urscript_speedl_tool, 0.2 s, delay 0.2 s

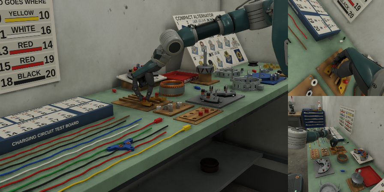R -13 335 1212, 0 100 0, -94 0 34, 7, tips 15 33 125, 23 55 125, 6 56 126, -10 43 56, -22 42 51. Base. Camera 368, -1 27 96, 100 4 0

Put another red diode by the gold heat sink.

speedl(in_tool([0.000, 0.000, 0.000, 0.00, 0.00, 0.00]), a=5)
rq_move(201)
set_thumb([0.000, -0.018, 0.000])
set_index([0.000, 0.032, 0.000])
set_middle([-0.001, 0.030, 0.000])
set_ring([0.000, -0.003, 0.008])
set_little([-0.003, 0.001, 0.009])
set_base([0.000, 0.000, 0.00])
